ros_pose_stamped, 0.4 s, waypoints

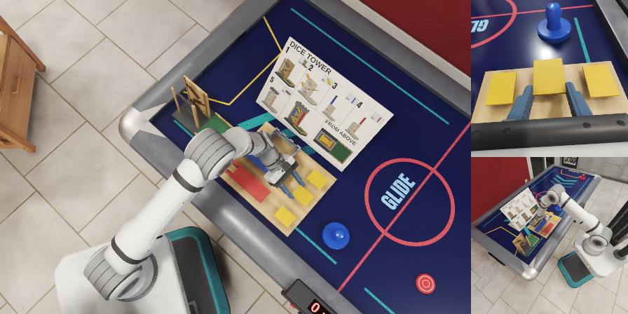R 162 -581 814, -69 -39 -61, -49 87 0, 48. Base. Camera -57 -289 2103, 29 -10 -95, -31 -95 0
pose: {position: {x: 0.1625, y: -0.5814, z: 0.8139}, orientation: {x: 0.230, y: -0.868, z: 0.113, w: 0.426}}
gripper: {position: 0.0477}
base: {forward: 0.0000, left: 0.0000, turn_left: 0.000}

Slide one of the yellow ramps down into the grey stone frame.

pose: {position: {x: 0.2793, y: -0.5085, z: 0.8845}, orientation: {x: 0.236, y: -0.896, z: 0.094, w: 0.364}}
gripper: {position: 0.0440}
